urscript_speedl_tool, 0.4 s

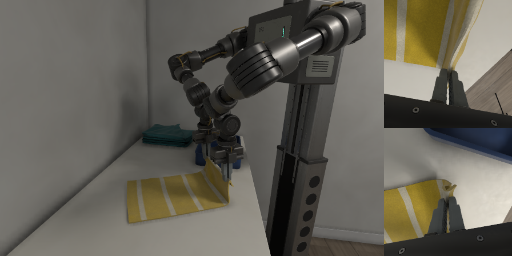R 77 402 967, 8 100 3, 94 -9 32, 6. L 141 402 765, 8 100 3, 94 -8 32, 6. Base. Camera 503, 1 27 96, 100 -3 0

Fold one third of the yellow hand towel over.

speedl(in_tool([0.001, -0.096, -0.017, -0.14, -0.02, 0.00]), a=5) # right
rq_move(239) # right
speedl(in_tool([0.000, -0.095, -0.017, -0.15, -0.02, 0.00]), a=5) # left
rq_move(239) # left
set_base([0.000, 0.000, 0.000])
